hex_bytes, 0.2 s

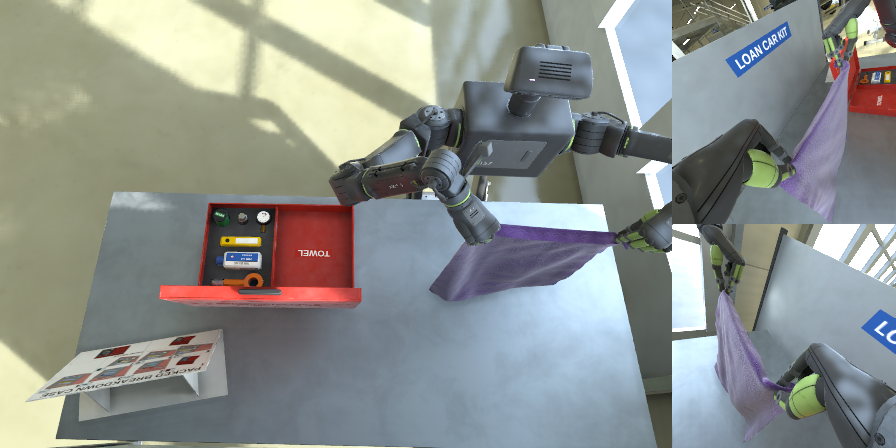R 344 971 401, 26 96 7, 61 -11 -79, 0, tips 15 36 123, 17 51 125, 6 45 63, -10 43 56, -22 42 51. L 664 973 391, -24 97 9, 65 9 75, 0, tips 16 -38 125, 16 -54 126, 7 -45 63, -10 -43 56, -22 -42 51. Base. Camera 2278, 2 92 40, 100 -2 0

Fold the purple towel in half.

8577C07A980C8217DAFE78008008008008008008008008008008008008008008008528417A97F280982AFFF800800800800800800800800800800800800800800800800800800
